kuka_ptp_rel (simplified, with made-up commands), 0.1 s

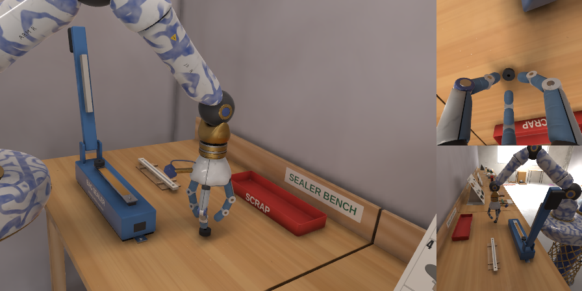R joints 40 47 23 98 -26 41 -47, 510 -193 48, 0 0 -100, 73 68 0, 35, tips 0 -27 146, 23 12 146, -21 11 146. Torso joints 577. Base. Camera 57 -813 490, 57 75 -33, 81 -57 9

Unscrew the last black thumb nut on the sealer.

PTP_REL {A1 0.18, A2 -2.27, A3 0.58, A4 0.45, A5 1.23, A6 1.67, A7 0.47}
GRIP(35.3)
